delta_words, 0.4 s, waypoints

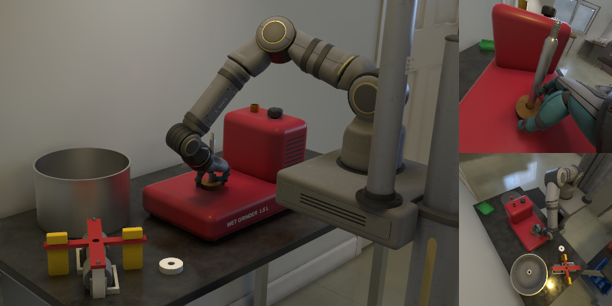R -22 637 1594, -16 86 48, 94 0 33, 35, tips 13 5 105, 13 70 105, 5 36 62. Base. Camera 731, 1 33 94, 100 -4 0

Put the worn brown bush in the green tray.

R down 1 tipaway 0 close 20t501532493i502471493m500500497 B500500500
